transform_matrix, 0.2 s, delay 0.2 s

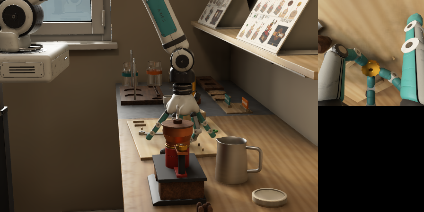R 544 -18 25, 1 1 -100, 9 -100 -1, 33, tips 0 -25 132, 101 -33 139, 14 20 133, -14 20 132, -102 -33 139. Base. Camera 471 -1559 488, 0 97 -22, 100 0 -1
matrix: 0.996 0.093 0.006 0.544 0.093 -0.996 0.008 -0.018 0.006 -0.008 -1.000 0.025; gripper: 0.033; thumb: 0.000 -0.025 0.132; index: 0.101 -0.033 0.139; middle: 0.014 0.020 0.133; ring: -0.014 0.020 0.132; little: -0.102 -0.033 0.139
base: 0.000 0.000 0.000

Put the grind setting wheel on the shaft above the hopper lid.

matrix: 0.859 0.512 -0.001 0.541 0.512 -0.859 0.002 -0.058 0.000 -0.002 -1.000 0.085; gripper: 0.018; thumb: 0.000 -0.021 0.130; index: 0.100 -0.032 0.140; middle: 0.012 0.016 0.130; ring: -0.012 0.017 0.130; little: -0.098 -0.031 0.141
